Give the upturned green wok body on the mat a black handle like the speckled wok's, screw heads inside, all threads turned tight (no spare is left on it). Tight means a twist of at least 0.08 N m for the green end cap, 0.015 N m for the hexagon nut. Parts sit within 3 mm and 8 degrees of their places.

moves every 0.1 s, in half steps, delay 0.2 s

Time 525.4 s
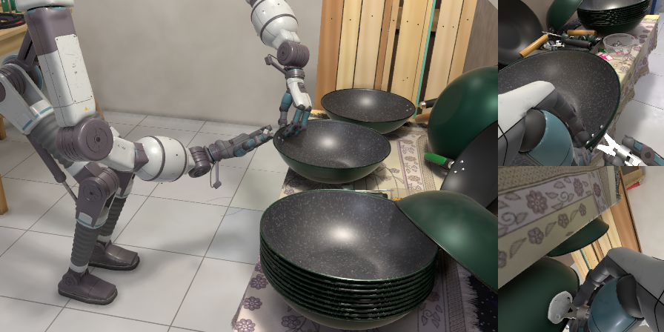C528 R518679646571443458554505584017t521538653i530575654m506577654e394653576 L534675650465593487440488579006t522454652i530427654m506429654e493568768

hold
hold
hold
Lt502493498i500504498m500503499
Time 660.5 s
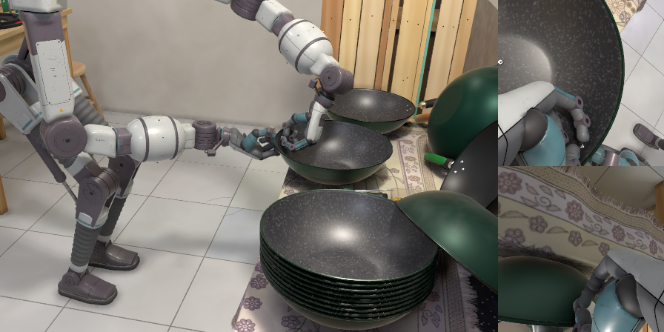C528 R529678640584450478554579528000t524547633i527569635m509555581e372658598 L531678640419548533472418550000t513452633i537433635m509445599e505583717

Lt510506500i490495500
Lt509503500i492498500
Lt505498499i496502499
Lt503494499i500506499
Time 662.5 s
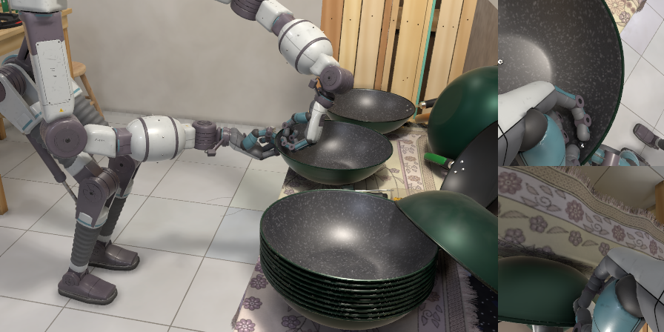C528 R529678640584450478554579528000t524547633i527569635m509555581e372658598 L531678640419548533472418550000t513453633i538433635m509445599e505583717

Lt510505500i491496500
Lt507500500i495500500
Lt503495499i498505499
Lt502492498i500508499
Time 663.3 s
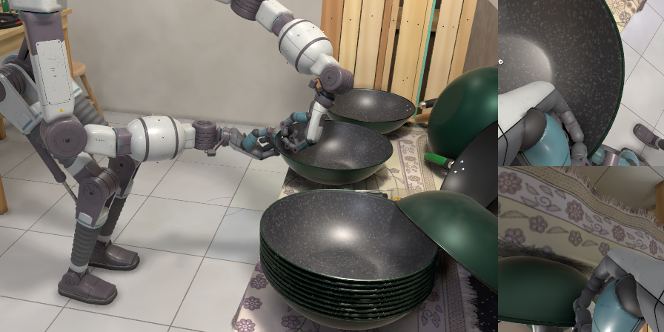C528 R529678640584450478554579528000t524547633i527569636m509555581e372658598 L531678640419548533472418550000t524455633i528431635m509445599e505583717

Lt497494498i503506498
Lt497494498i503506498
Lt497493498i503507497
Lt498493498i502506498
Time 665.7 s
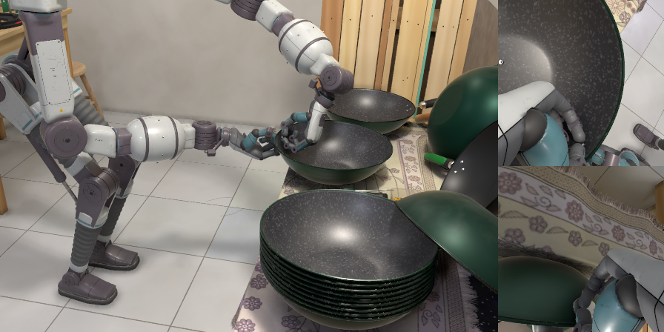C528 R529678640584450478554579528000t524547633i527569636m509555581e372658598 L531678640419548533472418550000t520452633i532434635m508444600e505583717

hold
Lt497500500i503500500
Lt495502500i504497500
Lt496503500
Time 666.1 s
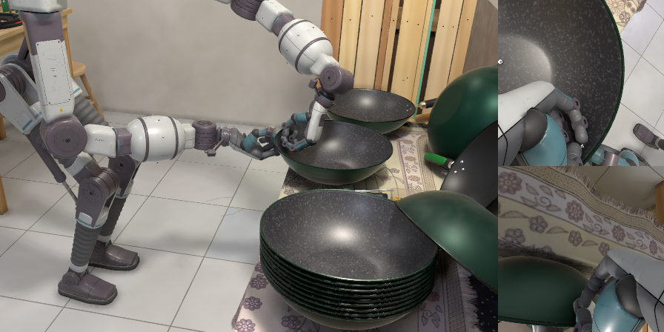C528 R529678640584450478554579528000t524547633i527569636m509555581e372658598 L531678640419548533472418550000t517450633i534436635m508444600e505583717

Lt500506500i500495500
Lt506507500i495494500
Lt510507500i491494500
Lt510503500i492497500
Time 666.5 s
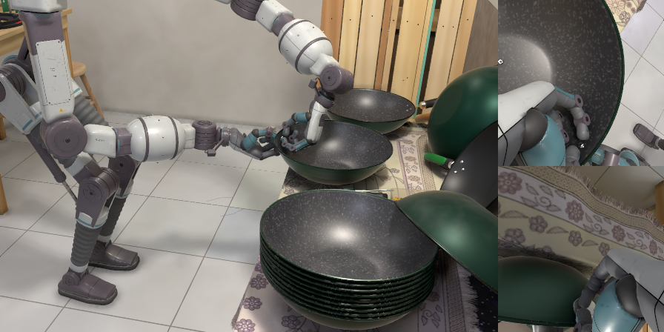C528 R529678640584450478554579528000t524547633i527569636m509555581e372658598 L531678640419548533472418550000t515455633i535430635m508444600e505583717

Lt506499500i495501500
Lt503494499i499506499
Lt501492499i500508499
Lt500493498
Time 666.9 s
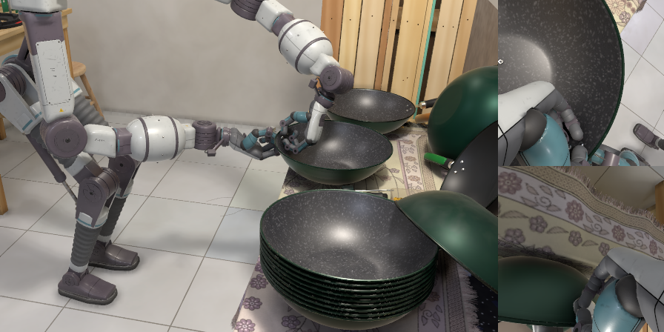C528 R529678640584450478554579528000t524547633i527569636m509555581e372658598 L531678640419548533472418550000t525455633i528430635m508444600e505583717

Lt499495499
Li502505497
Lt498495498
Lt497494498i503506497
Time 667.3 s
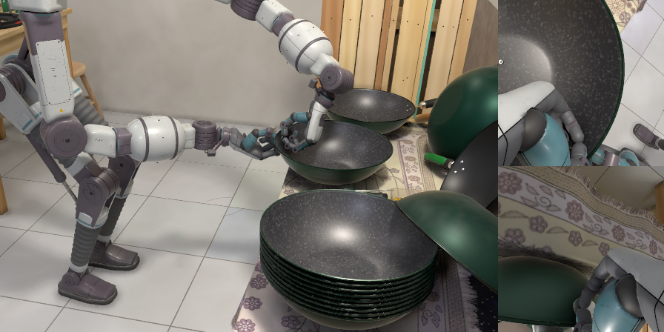C528 R529678640584450478554579528000t524547633i527569636m509555581e372658598 L531678640419548533472418550000t524454634i527431636m508444600e505583717

Lt496494498i503507498
Rt501502498 L498500500t497493498i503507498
Li502507498
Lt499494499i501506498
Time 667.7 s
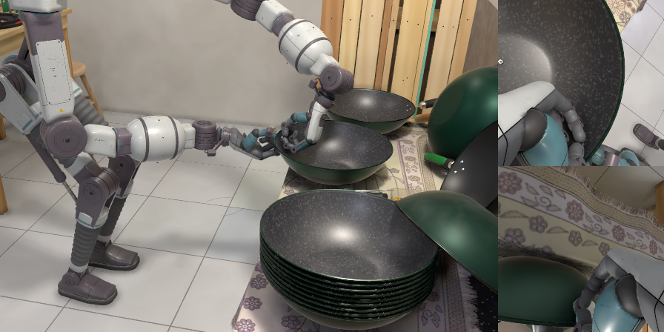C528 R529678640584450478554579528000t524547633i527569636m509555581e372658598 L531678640419548533472418550000t518451633i532434635m508444600e505583717

Lt497499500i502501500
Lt495501500i504498500
Lt495503500i504496500
Lt498505500i502495500
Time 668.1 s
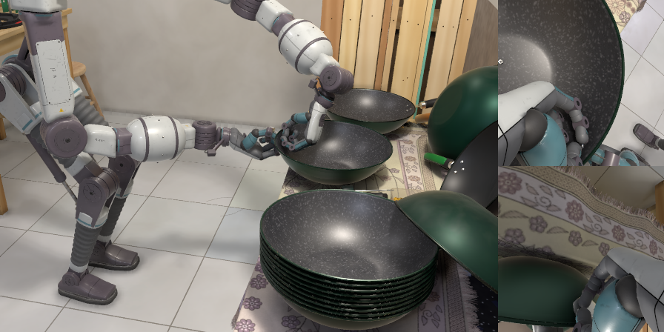C528 R529678640584450478554579528000t524547633i527569635m509555581e372658599 L531678640419548533472418550000t514450633i536435635m508444600e505583717

Lt504507500i496494500
Lt510507500i492494500
Lt511505500i491496500
Lt508501499i494500499
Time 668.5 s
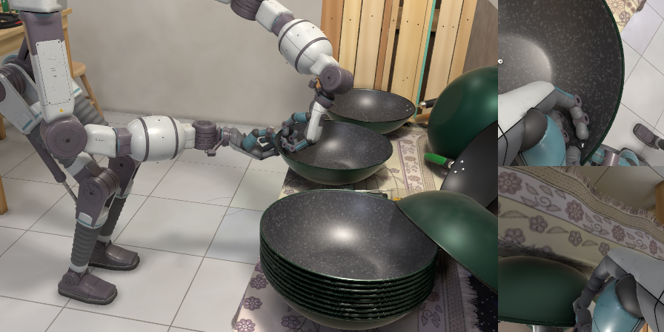C528 R529678640584450478554579528000t524547633i527569635m509555581e372658599 L531678640419548533472418550001t519457633i532428635m508444600e505583717

Lt504496499i498504499
Lt502493499i500507499
Lt500493499i501508499
Lt499495499
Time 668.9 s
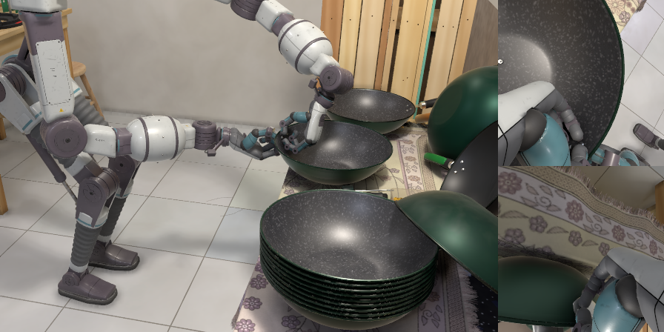C528 R529678640584450478554579528000t524547633i527569635m509555581e372658599 L531678640419548533472418550000t525455633i528431635m508444600e505583717

Lt498495498
Lt498495498i502505498
Lt497494498
Lt497494498i503506497
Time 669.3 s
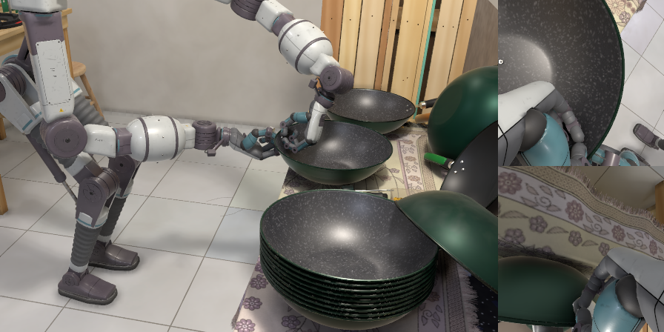C528 R529678640584450478554579528000t524547633i527569635m509555581e372658599 L531678640419548533472418550000t524454633i528432636m508444600e505583717

Lt497493498i503506497
Li502506498
Lt498493498i501506498
Lt497498500i502502500
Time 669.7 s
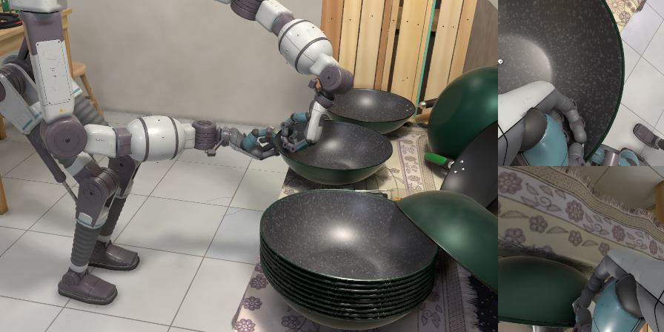C528 R529678640584450478554579528000t524547632i527569635m509555581e372658598 L531678640419548533472418550000t519451633i533434635m508444600e505583717

Lt496500500i503499500
Lt495503500i504497500
Lt497504500i503496500
Lt502506500i499495500
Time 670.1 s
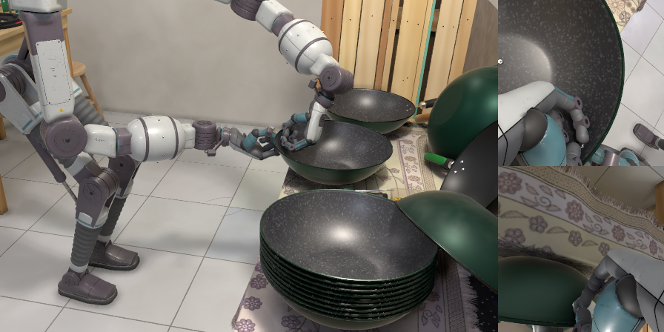C528 R529678640584450478554579528000t524547633i527569635m509555581e372658599 L531678640419548533472418550000t513451633i537434635m508444600e505583717

Lt507507500i493494500
Lt510506500i490495500
Lt509503500i492498500
Lt505498499i496502499
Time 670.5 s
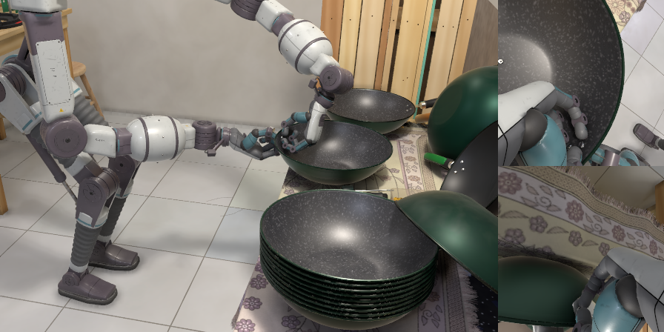C528 R529678640584450478554579528000t524547633i527569635m509555581e372658598 L531678640419548533472418550002t521458633i529427635m508444600e505583717

Lt503494499i500506499
Lt502492499i501508499
Lt500494499
Lt499495499
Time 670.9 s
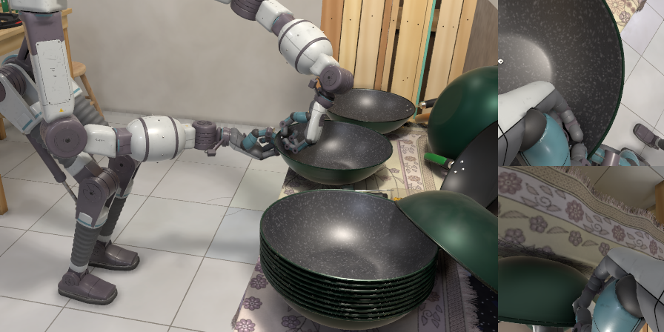C528 R529678640584450478554579528000t524547633i527569635m509555581e372658598 L531678640419548533472418550000t525455633i528431635m508444600e505583717

Lt498495498i501505498
Lt497495498i502505498
Lt497494498i503506498
Lt497493498i503506498
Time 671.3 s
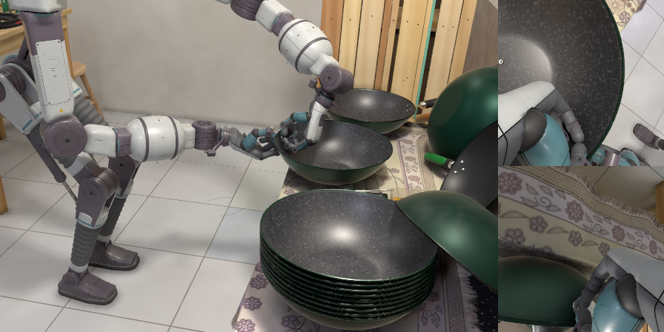C528 R529678640584450478554579528000t524547633i527569635m509555581e372658599 L531678640419548533472418550000t523454634i528432636m508444600e505583717

Lt498493498i503507497
Lt499492498
Lt500493498i501506498
Lt496499500i502500500
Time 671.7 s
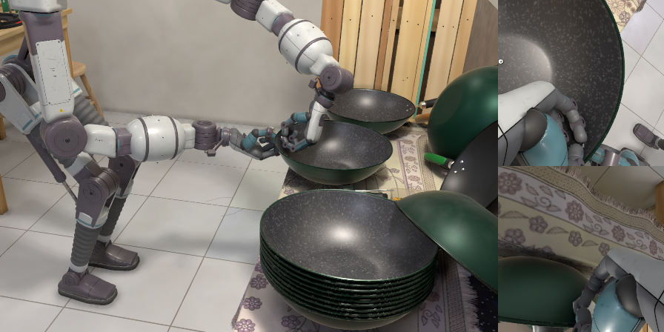C528 R529678640584450478554579528000t524547632i527569635m509555581e372658598 L531678640419548533472418550000t518451634i533435635m508444600e505583717

Lt495502499i504498500
Lt495503500i504497500
Lt499506500i501495500
Lt505507500i496494500
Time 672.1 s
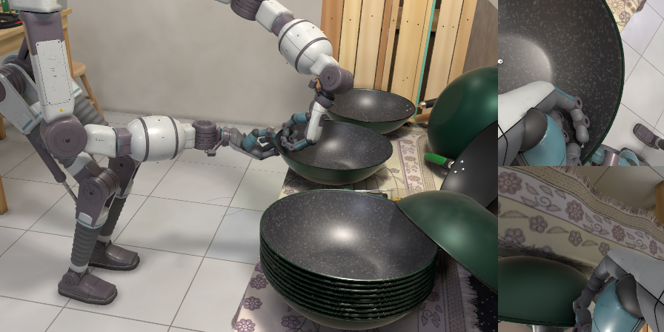C528 R529678640584450478554579528000t524547632i527569635m509555581e372658599 L531678640419548533472418550000t513452633i537433635m508444600e505583717

Lt510507500i491494500
Lt510505500i491496500
Lt507500500i494500500
Rt501502500i501496498 Lt503495499i498505499
